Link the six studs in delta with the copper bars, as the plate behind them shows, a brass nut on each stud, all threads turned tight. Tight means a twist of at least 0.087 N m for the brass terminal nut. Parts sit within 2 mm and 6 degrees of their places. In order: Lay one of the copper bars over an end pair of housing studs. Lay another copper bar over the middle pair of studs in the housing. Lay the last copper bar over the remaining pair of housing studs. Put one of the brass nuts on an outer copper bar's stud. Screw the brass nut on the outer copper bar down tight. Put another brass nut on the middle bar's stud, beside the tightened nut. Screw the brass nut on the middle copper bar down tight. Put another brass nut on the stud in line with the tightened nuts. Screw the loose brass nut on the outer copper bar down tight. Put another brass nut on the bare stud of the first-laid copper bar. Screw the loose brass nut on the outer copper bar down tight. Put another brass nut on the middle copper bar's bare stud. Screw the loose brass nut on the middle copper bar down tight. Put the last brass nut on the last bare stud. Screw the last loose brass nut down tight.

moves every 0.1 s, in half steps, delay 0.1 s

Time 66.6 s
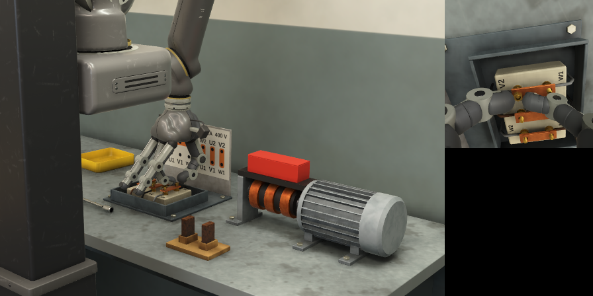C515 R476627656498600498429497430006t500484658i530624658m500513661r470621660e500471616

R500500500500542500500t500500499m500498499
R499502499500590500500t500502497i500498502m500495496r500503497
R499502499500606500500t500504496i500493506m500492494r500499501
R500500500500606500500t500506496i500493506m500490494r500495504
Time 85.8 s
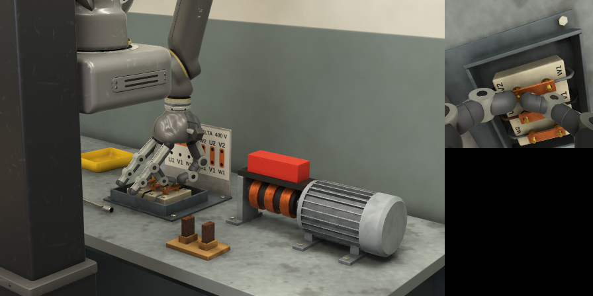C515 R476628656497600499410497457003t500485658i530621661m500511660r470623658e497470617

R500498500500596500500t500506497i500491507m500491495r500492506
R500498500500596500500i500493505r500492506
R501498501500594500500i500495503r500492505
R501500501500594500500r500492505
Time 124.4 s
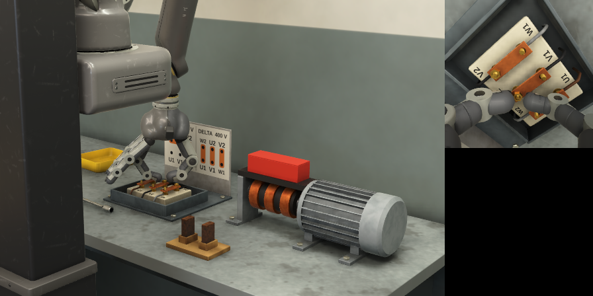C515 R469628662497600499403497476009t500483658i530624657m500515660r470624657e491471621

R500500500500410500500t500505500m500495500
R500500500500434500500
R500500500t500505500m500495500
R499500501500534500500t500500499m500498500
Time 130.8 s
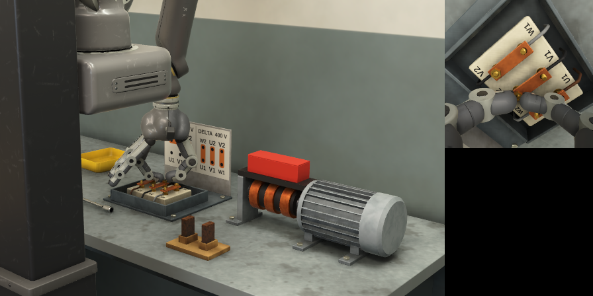C515 R469628662497600500400497495003t500485658i530618663m500511660r470618662e488470622

R500498500500608500500i500492505r500492505
R500498500500606500500i500492505r500492505
R500498500500604500500t500505497i500494504m500492496r500494504
R500498500500582500500t500502499i500501500m500497498r500501500
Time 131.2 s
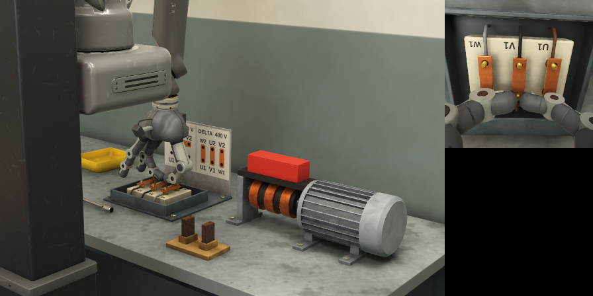C515 R469628663498600502430497571002t500486658i530607670m500511660r470608669e478467624

R500498500500552500500t500499500i500505497m500501500r500505497
R500498500500526500500t500498500m500502500
Rt500497500m500503500
hold
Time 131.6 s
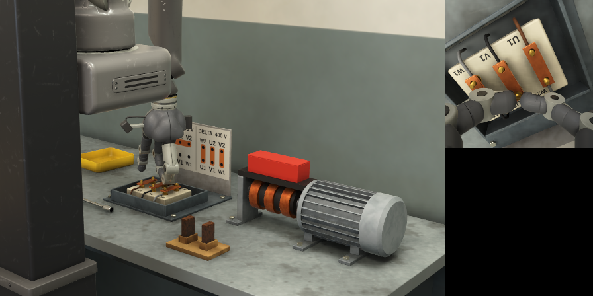C515 R469628663499600503469497595004t500485658i530610669m500512660r470610668e472466625

Rt500499500i500507495m500502500r500507495
R501500499500496500500i500510492r500510493
R500500497500460500500t500500499i500510492r500510492
R499502499500414500500i500508494r500507494
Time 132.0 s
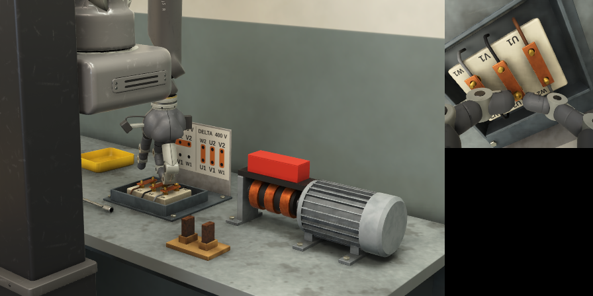C515 R469628663499600503468497595009t500483658i530616664m500515661r470617664e472466625

R500502500500390500500i500505496
R503500500500386500500r500503498
R500498500500390500500i500501499
R500500500500392500500
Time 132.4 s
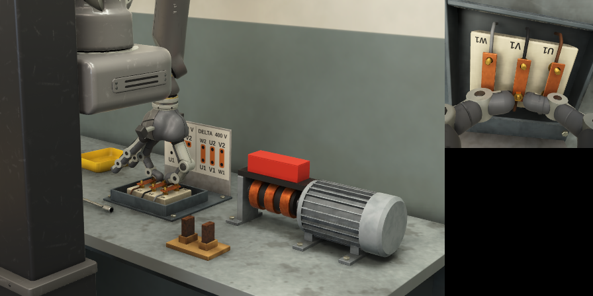C515 R469628662497600501411497545009t500483658i530624657m500515661r470624657e482468623

R500500500500394500500
R500500500500396500500r500502498
R500500500500398500500
R499500499500398500500
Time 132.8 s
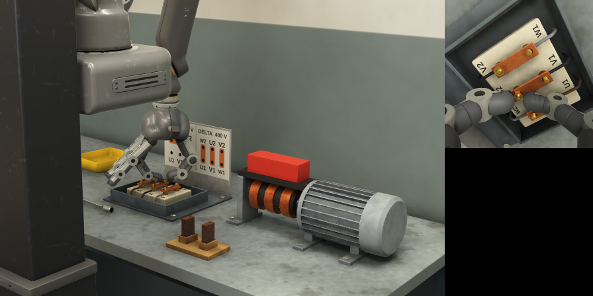C515 R469628662497600499407497464009t500483658i530624657m500515661r470623659e492472621

R500500500500408500500t500505500m500494499r500502498
R503500500500434500500
R500500500500468500500r500502498
R500500500500506500500t500501499
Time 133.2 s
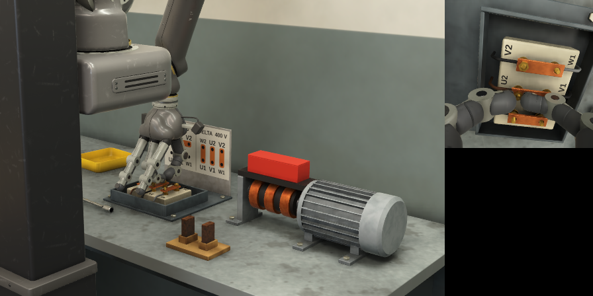C515 R469628662498600498449497414003t500485658i530624657m500512660r470623659e497474619

R499502499500540500500t500506496i500496504m500488493r500499500e500500500
R499500499500570500500t500511492i500493506m500480487r500496503
R500500500500586500500t500514490i500493506m500476483r500493505
R500500500500590500500i500492506r500494504
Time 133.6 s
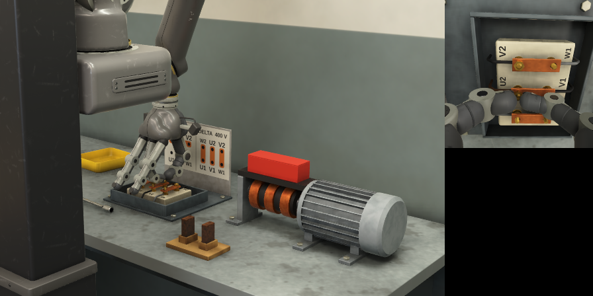C515 R469628662498600498429497430002t500485658i530621660m500511661r470618663e496474619

R500500500500588500500t500515490i500492506m500475483r500496503
R500500500500586500500i500492506
R500500500500586500500i500492505r500501499
R500502500499586501500i500492505
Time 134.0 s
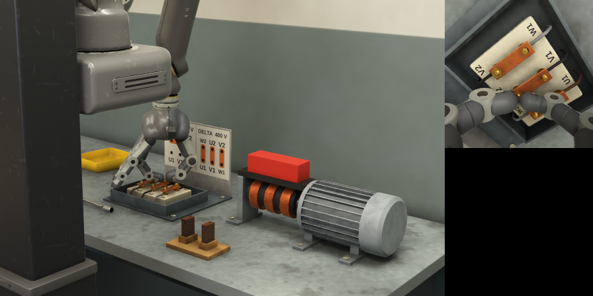C515 R469628662497600500400497490003t500486658i530612667m500511661r470608671e490471621

R500502500500572500500
R500502500500538500500i500494504r500503498
hold
hold
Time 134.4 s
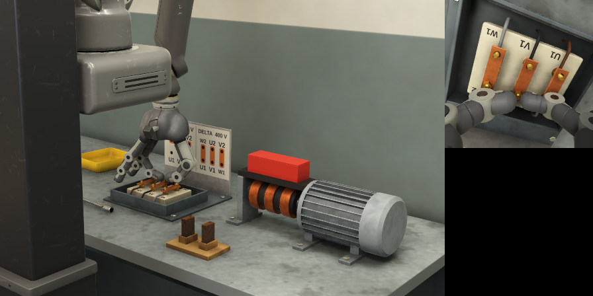C515 R469628663497600501408497540003t500485658i530603673m500512661r470604673e485469622

R500500497t500510494i500500499m500484490r500502499
R500498497t500502499i500502499m500497499r500499500
Rt500499500m500501500
Rt500497500m500503500
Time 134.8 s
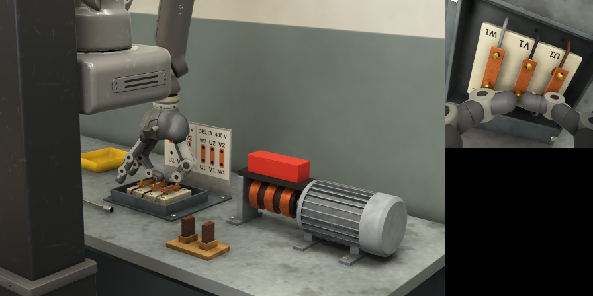C515 R469628663497600501408497540003t500485659i530602674m500512661r470605672e485469622

Rt500496500m500504500r500497502
Rt500496500i500506496m500505500r500503499
Rt500498499i500513491m500503499r500513492
R501496501i500514490r500517488
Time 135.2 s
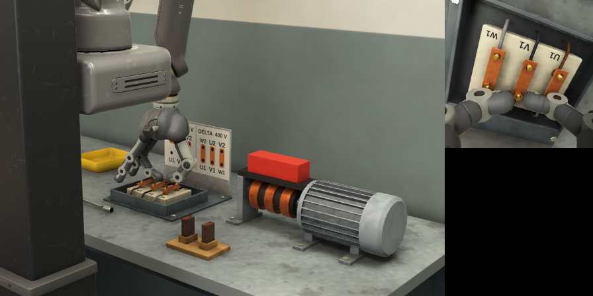C515 R469627662497600501408497539010t500482659i530604672m500516662r470604673e485469622

R506472500i500514489r500514489
R513444498r500509493
R531424496i500506494r500505496
R548416492500502500500i500503497
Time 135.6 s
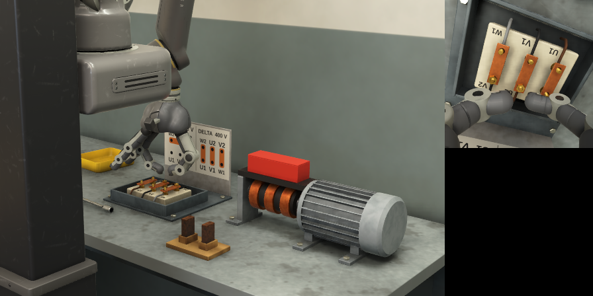C515 R470621662497600501408497539012t500481658i530621660m500517661r470619662e487464619

R565418491500504500500r500504496
R574426489499506501500i500502499
R581434487499508501500
R587440487499508501500
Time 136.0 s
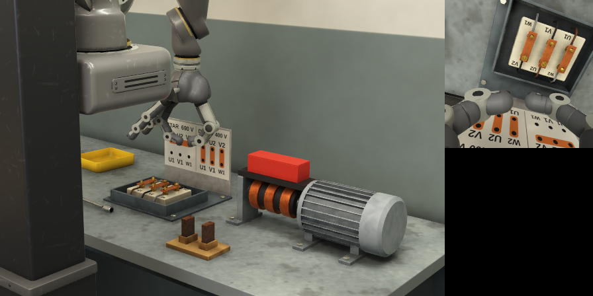C515 R483603660497600502409497542012t500481657i530624657m500517661r470623658e495452605

R593448487500510500500
R596458486500512500500
R598468486497512500500
R601476486499512499500
